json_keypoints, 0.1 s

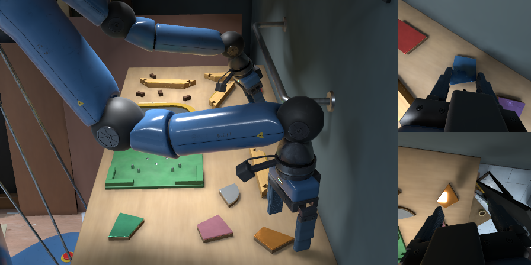R 518 -483 90, 0 0 -100, 0 -100 0, 94. L 731 105 26, 42 3 -91, 6 -100 0, 53. Base. Camera 168 -1032 668, 27 82 -51, 95 -32 -1
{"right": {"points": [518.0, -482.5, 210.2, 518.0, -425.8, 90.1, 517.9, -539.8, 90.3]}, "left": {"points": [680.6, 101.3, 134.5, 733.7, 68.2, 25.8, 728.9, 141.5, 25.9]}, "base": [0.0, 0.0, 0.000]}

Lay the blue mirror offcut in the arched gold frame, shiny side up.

{"right": {"points": [518.0, -482.5, 210.3, 517.9, -425.7, 90.2, 517.8, -539.7, 90.4]}, "left": {"points": [669.8, 101.5, 162.7, 725.3, 74.5, 54.6, 716.6, 139.6, 53.9]}, "base": [0.0, -0.1, 0.000]}
